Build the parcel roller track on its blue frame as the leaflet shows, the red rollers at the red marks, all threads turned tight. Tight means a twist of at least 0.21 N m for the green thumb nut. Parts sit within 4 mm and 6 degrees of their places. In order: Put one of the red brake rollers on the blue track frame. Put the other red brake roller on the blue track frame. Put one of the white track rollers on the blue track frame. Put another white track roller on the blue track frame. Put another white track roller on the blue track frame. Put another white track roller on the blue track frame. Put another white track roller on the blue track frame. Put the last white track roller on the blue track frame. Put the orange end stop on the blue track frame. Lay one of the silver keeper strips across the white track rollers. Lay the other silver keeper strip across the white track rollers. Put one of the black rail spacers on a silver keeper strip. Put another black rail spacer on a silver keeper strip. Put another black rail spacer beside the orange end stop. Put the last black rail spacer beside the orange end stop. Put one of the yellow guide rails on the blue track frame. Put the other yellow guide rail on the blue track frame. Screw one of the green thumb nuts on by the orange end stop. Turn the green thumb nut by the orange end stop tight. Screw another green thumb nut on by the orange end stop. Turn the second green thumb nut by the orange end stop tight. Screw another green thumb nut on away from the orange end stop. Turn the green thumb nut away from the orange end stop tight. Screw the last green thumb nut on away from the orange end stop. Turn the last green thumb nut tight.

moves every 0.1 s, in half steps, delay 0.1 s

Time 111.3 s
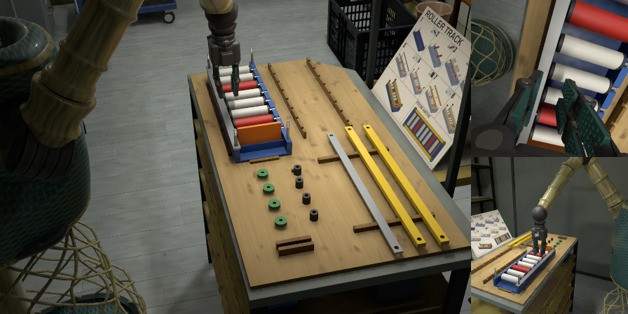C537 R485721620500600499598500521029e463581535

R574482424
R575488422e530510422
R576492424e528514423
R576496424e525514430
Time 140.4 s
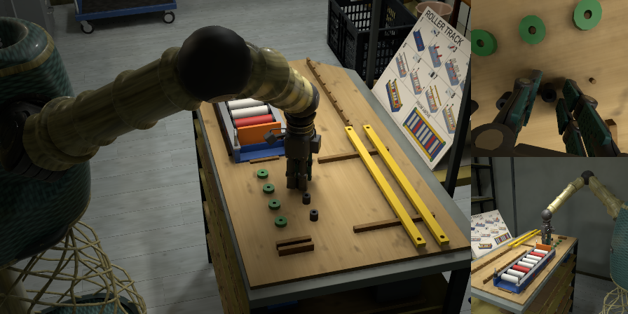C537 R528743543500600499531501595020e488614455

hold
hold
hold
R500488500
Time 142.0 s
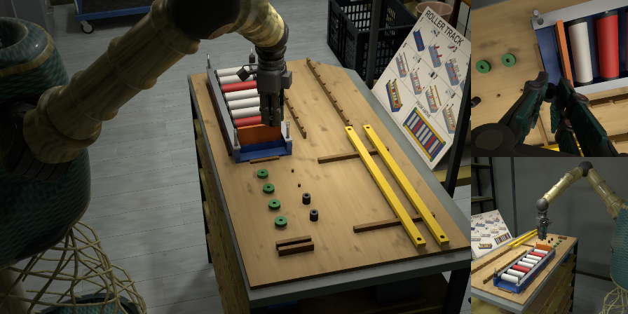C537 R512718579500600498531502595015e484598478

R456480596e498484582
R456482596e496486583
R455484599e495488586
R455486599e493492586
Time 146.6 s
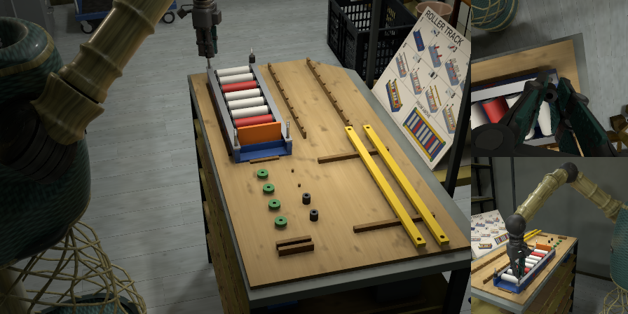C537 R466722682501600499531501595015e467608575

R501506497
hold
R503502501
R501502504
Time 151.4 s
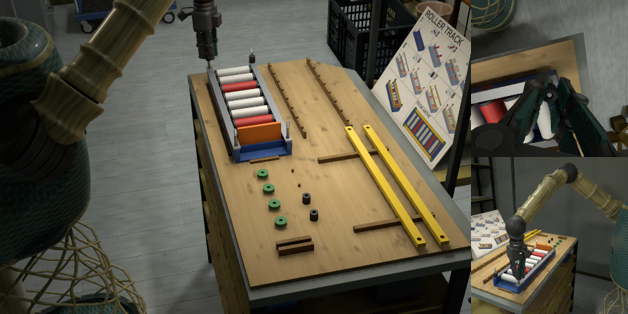C537 R466724682500600499531501595015e467609576

R500512500
R500512500
R500510500
R500510500
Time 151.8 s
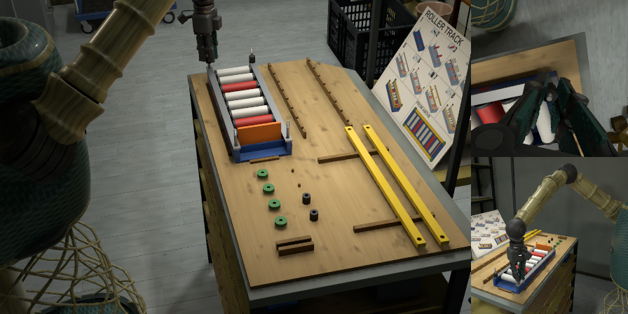C537 R466726682501600499531501595015e467610577

R500510500
R500510500
R500510500
R500510500
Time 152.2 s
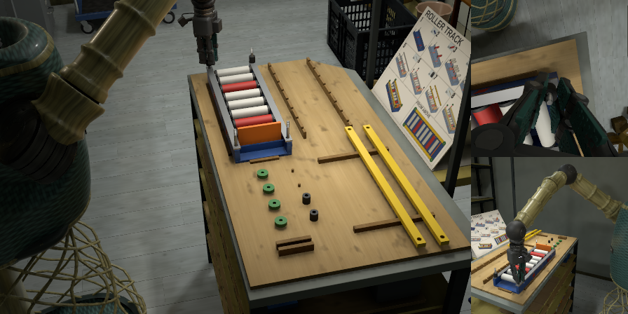C537 R466728682501600499531501595015e467611578

R500508500
R500508500
R500510500
hold
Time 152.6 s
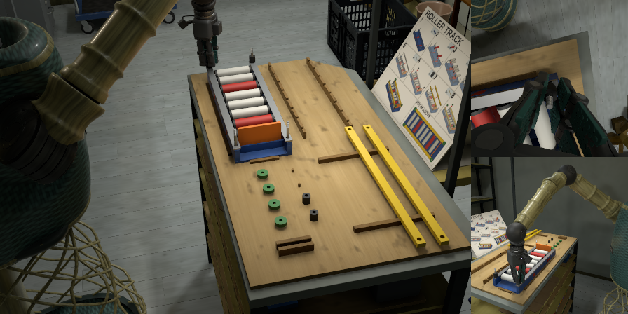C537 R466731682501600499531501595015e468612578

hold
hold
R500500500500500500510
hold
hold
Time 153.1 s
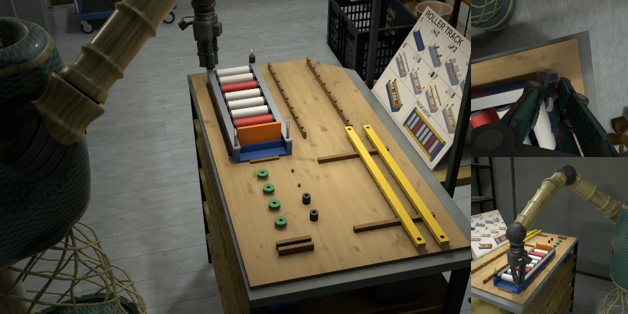C537 R466731682501600499531501595023e468612578

hold
R500494500
R500484500
R500468500
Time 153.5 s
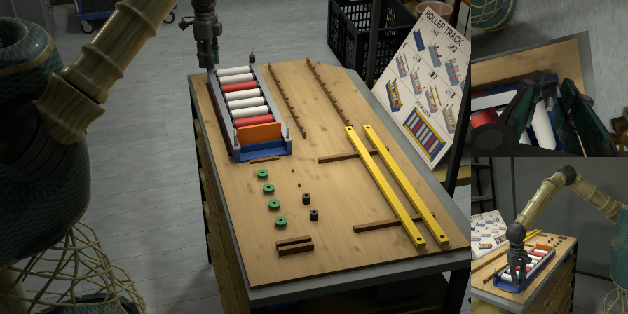C537 R466730682501600499531501595025e467611578

R499452498
R501440497
R502436493
R509440479500500500507
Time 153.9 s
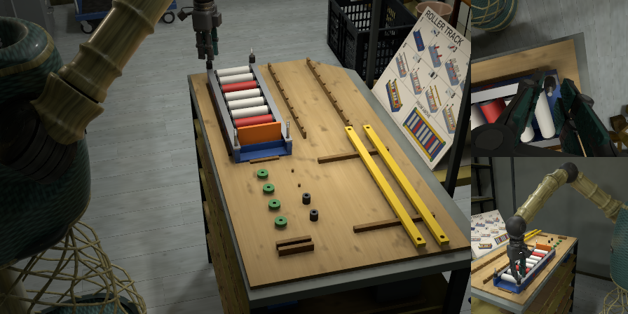C537 R467719681501600499531501595025e466606574

R518450457500502500500e512468448
R530462433500504500500e521466432
R537474413500506500500e524464422
R540484403498506501500
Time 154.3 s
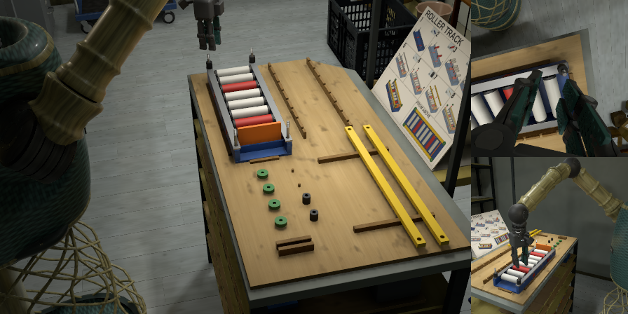C537 R471710670501600499533500595032e469598560

R541494401498504501500
R542500402500504500500
R543504402500506500500
R543506400498506501500
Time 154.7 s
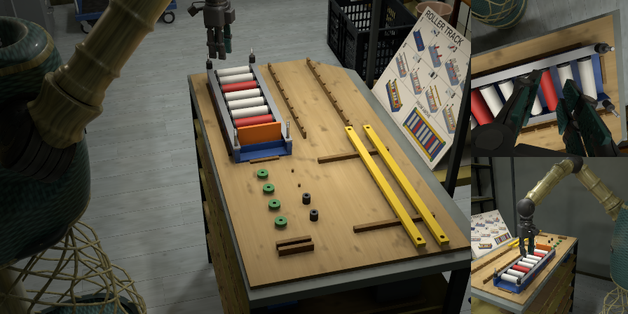C537 R479708652501600500536500593032e473593546

R541508401498506501500e520490417
R542510402497506499500e518494418
R543514402497506499500
R542516402500506500500
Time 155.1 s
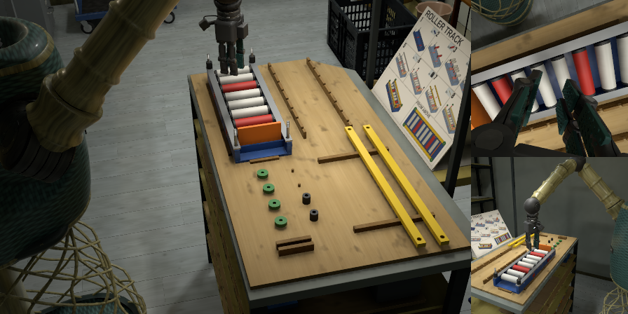C537 R488710630501600499540500592032e477590527

R542516402500506500500
R540516405
R542518404497504499500
R542518404497506499500e510508421
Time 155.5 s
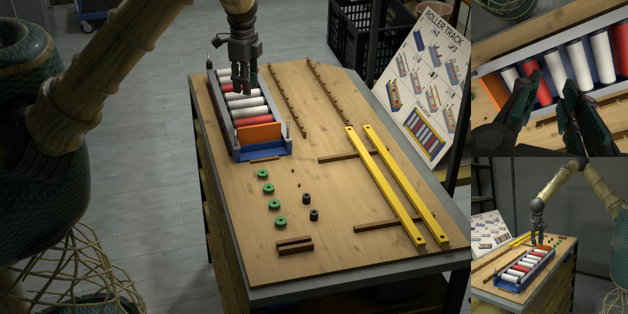C537 R497714609501600500543500590032e479590509

R540520403498506501500
R540522403500506500500
R542522404499506498500
R541520407497506499500
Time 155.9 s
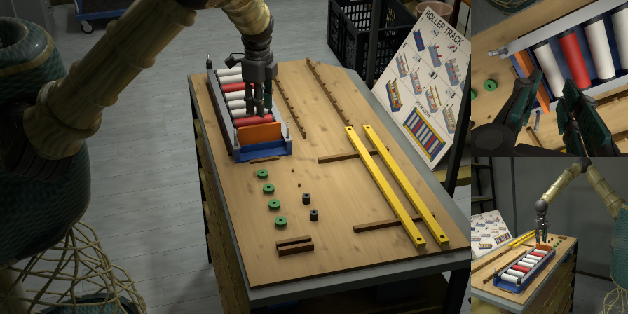C537 R506718587500600500547500588032e481592491

R539522408498506501500e503520424
R541524407e502522422
R542526404499504498500e497522426
R540526405499506498500e494522429
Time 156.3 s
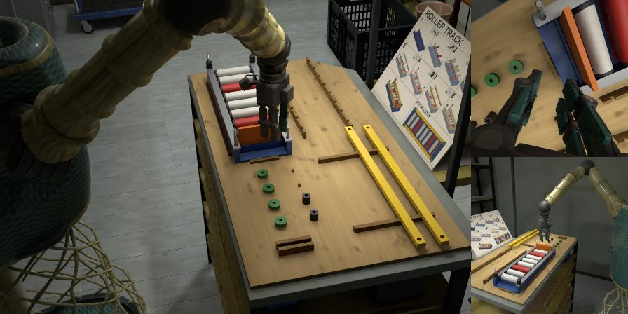C537 R516724564500600500551500586032e481597470

R539526408497506499500e494526429
R541528407497506499500e493526432
R541530407498506501500
R538528415
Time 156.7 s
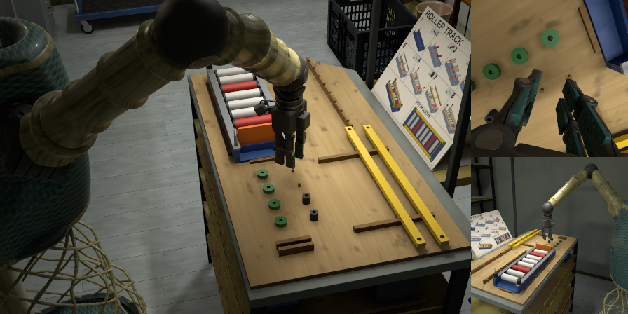C537 R524730546501600499554500584032e480602458

R531526430499504498500
R523522448
R516516468
R507508484
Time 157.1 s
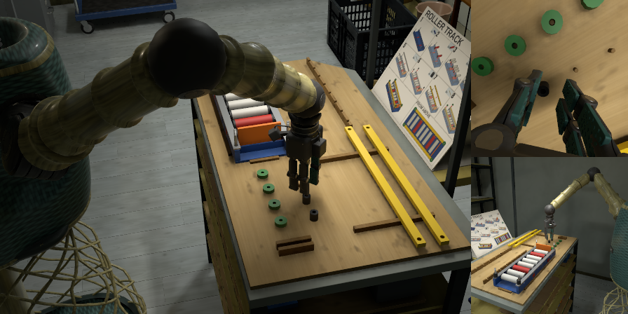C537 R531736529500600499557500582032e479608446

R502502495e502506495
hold
hold
hold
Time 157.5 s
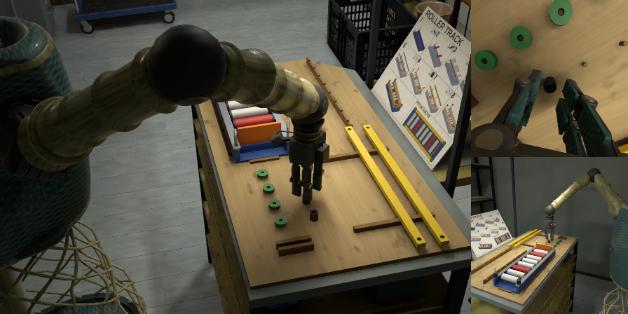C537 R532737527501600499557500582032e479609445

hold
hold
R499498503
hold
R499500503
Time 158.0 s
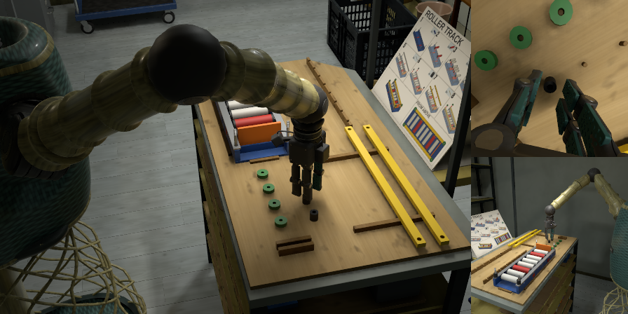C537 R532737528501600499557500582032e479608446

R499500503
hold
hold
R498510501
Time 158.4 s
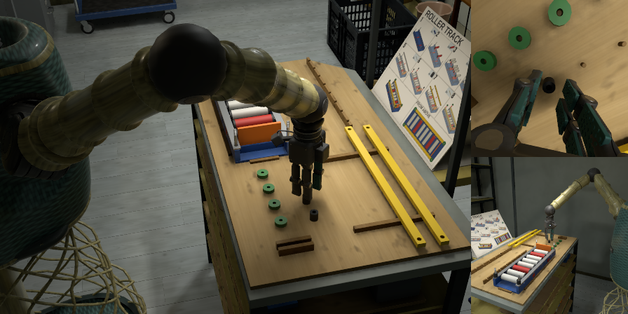C537 R532737528501600499557500582032e479608446

R498522501
R498528501
R500526500
R500516500
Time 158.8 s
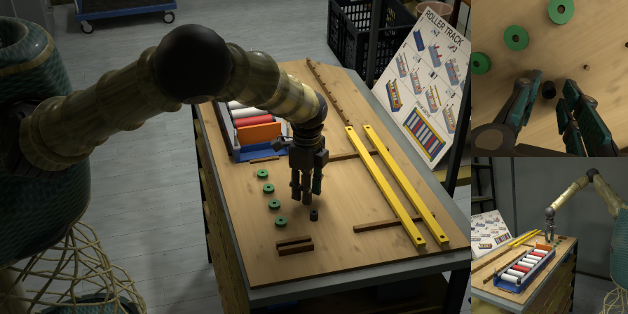C537 R531742528501600499557501582032e481610448

hold
hold
R498498501500500500468
hold
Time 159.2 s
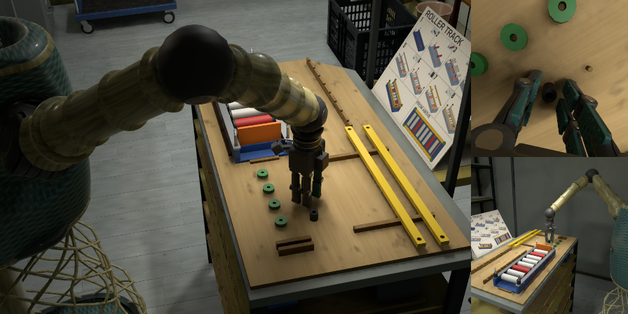C537 R531743528501600499557500582032e482610448

hold
hold
hold
hold
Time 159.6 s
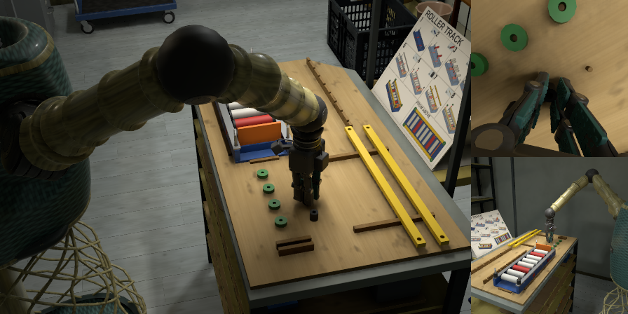C537 R531743528501600499557500582014e482610448

R500490500
R499478503
R497462508
R496450519500502500500e486486497
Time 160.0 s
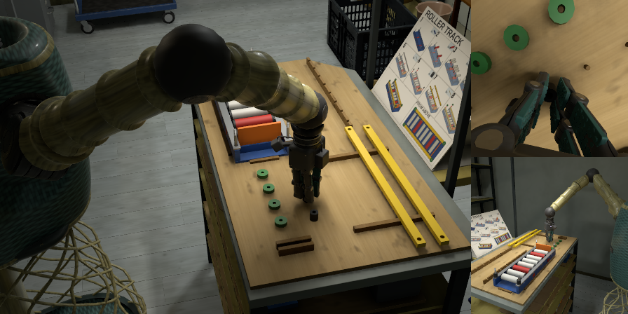C537 R531739528501600499557500582014e480608447

R492444542500508500500
R490444564501512502500
R486444580498512501500
R483446590500514500500
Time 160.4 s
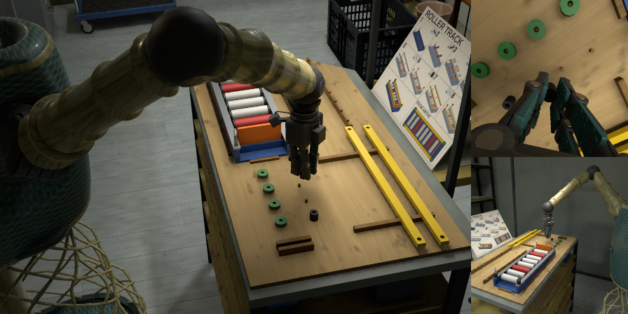C537 R530727541500600499563501578014e478601455

R483450595500516500500e503468569
R486456596501516502500e506474571
R486462598503516501500e502472578
R484464598502516499500e501472579
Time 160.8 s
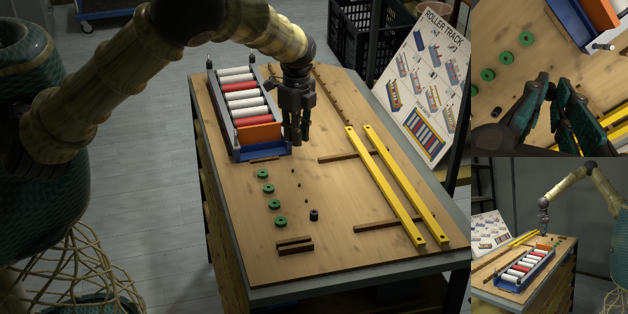C537 R527718559500600498571501571014e479596468

R483472590500514500500e501480575
R485484579500512500500e503486568
R492498557502510499500
R495510536502506499500
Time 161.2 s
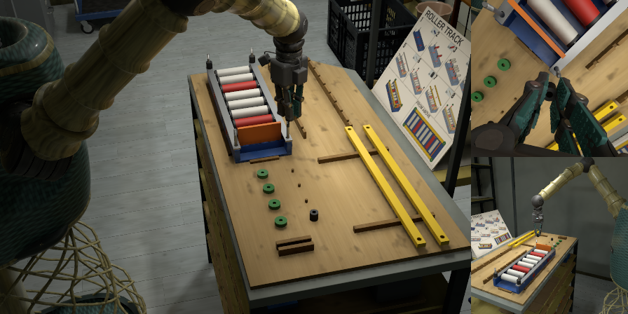C537 R524713578501600498578501563014e479591487

R496516517
R498516505
R500512500
hold
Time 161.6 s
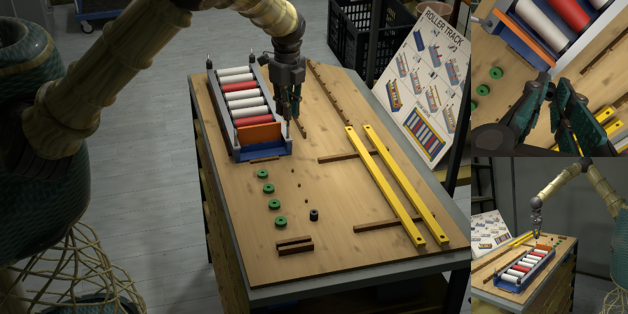C537 R523716580501600499579500562014e480591490

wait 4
R500500500
hold
hold
R500500500
R500502500
hold
R498504501
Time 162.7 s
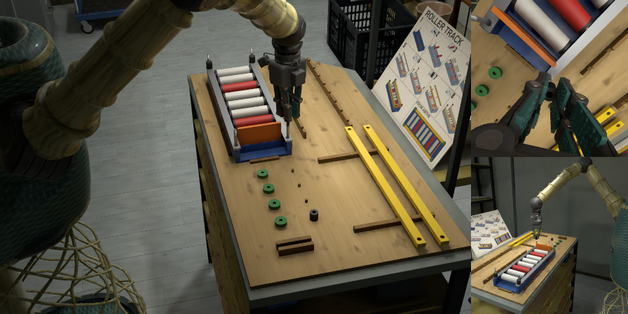C537 R524717580501600499579500562014e481592490

R498504501
R500506500
R500508500
R500512500
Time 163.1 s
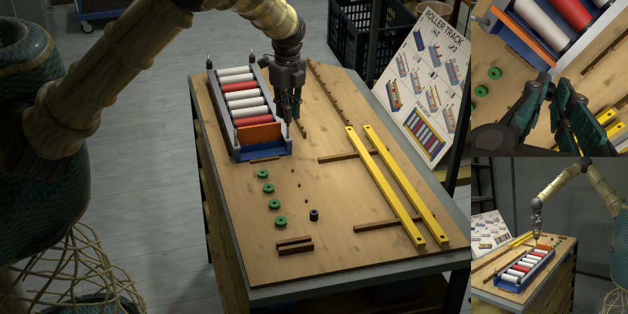C537 R524718580501600499579500562014e481592491

R498512501
R498510501
R500510500
R500510500
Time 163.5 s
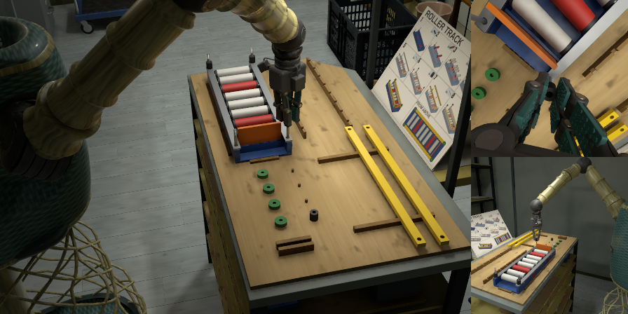C537 R523721580501600499579500562014e482593492

R500508500
R499504498
R500504500
R501506502
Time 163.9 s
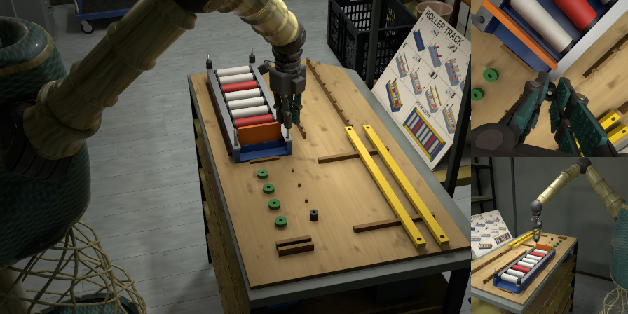C537 R524722580501600499579500562014e482593492

R500506504
R497506503
R496506501
R500502500
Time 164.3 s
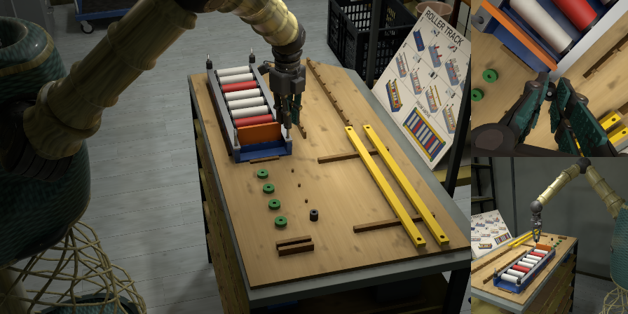C537 R523722580501600499579500562014e482593493

R502502499
R500506500
R500508500
R498510501
